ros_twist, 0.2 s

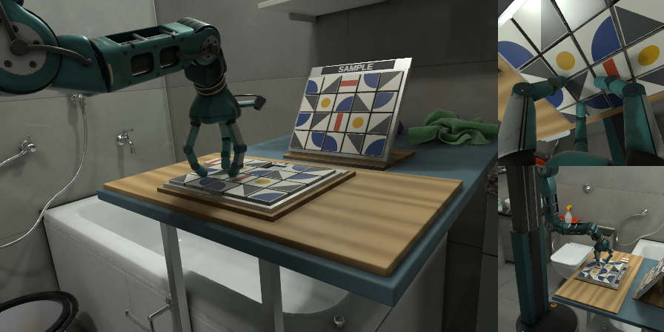R 423 74 49, 0 2 -100, -80 -60 -1, 51, tips 0 -35 152, 28 16 152, -29 17 152. Base. Camera 43 -473 211, 62 75 -24, 75 -65 -8

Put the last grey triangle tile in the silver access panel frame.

twist: {linear: {x: 0.001, y: 0.002, z: 0.004}, angular: {x: 0.00, y: 0.00, z: 0.00}}
gripper: {position: 0.056}
thumb: {thumb_x: 0.000, thumb_y: 0.000, thumb_z: 0.000}
index: {index_x: 0.008, index_y: 0.002, index_z: 0.004}
middle: {middle_x: -0.006, middle_y: 0.006, middle_z: 0.004}
cmd_vel: {linear: {x: 0.000, y: 0.000}, angular: {z: 0.00}}
